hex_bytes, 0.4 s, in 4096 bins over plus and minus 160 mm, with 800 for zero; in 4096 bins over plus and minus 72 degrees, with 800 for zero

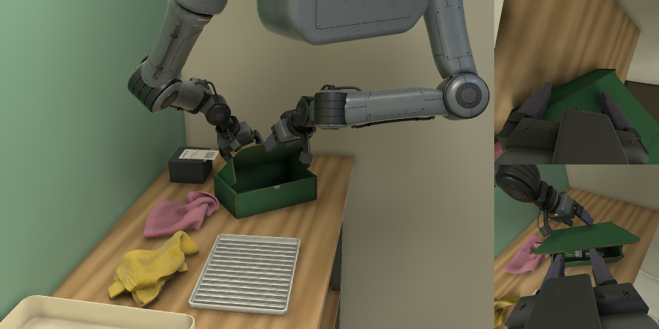R 63 564 1474, -37 63 69, 88 1 47, 50. L -12 682 1651, 43 85 30, 90 -42 -10, 94. Base. Camera 778, -1 39 92, 100 3 0

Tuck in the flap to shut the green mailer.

8D37CC8777C275982D7847DD86A80E8257B9799004800800800
